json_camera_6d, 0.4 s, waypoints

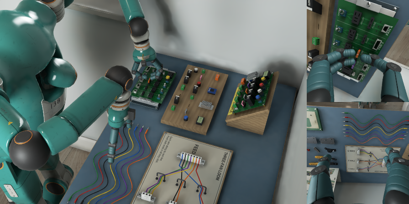R -101 112 1488, -5 73 68, 24 -65 72, 126, tips 0 -75 146, 12 74 147, -12 74 147. L -16 -94 2037, 17 80 58, -98 10 14, 10, tips 0 14 130, 12 -14 131, -12 -13 131. Base. Camera 1357, 5 -73 -68
{"right": {"position": [-0.101, 0.112, 1.488], "rotation": [-0.970, -0.196, 0.143, 0.238, -0.652, 0.720], "gripper": 0.126, "thumb": [0.000, -0.075, 0.146], "index": [0.012, 0.074, 0.147], "middle": [-0.012, 0.074, 0.147]}, "left": {"position": [-0.016, -0.094, 2.037], "rotation": [-0.052, 0.596, -0.801, -0.984, 0.105, 0.142], "gripper": 0.010, "thumb": [0.000, 0.014, 0.130], "index": [0.012, -0.014, 0.131], "middle": [-0.012, -0.013, 0.131]}, "base": [0.000, 0.000, 0.000]}

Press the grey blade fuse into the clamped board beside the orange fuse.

{"right": {"position": [-0.101, 0.113, 1.488], "rotation": [-0.970, -0.197, 0.143, 0.238, -0.652, 0.720], "gripper": 0.126, "thumb": [0.000, -0.075, 0.146], "index": [0.012, 0.074, 0.147], "middle": [-0.012, 0.074, 0.147]}, "left": {"position": [0.089, -0.014, 1.950], "rotation": [-0.243, 0.633, -0.735, -0.969, -0.126, 0.212], "gripper": 0.010, "thumb": [0.000, 0.014, 0.130], "index": [0.012, -0.013, 0.131], "middle": [-0.012, -0.014, 0.130]}, "base": [0.000, 0.000, 0.000]}
